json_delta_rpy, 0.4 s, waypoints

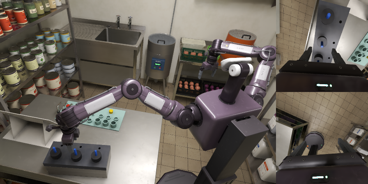R 484 -241 354, 0 0 -100, 0 -100 0, 110. L 201 770 263, 0 0 -100, 97 -26 0, 68. Base. Camera -438 667 1109, 72 -28 -63, -31 -95 6

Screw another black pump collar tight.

{"right": {"position": {"x": 2.4, "y": -1.0, "z": -1.1}, "rotation": {"roll": 0.1, "pitch": -0.1, "yaw": 0.0}}, "left": {"position": {"x": 2.1, "y": -1.0, "z": 0.3}, "rotation": {"roll": 0.0, "pitch": 0.0, "yaw": -0.1}}, "base": {"forward": -30.6, "left": 15.9, "turn_left": -3.0}}
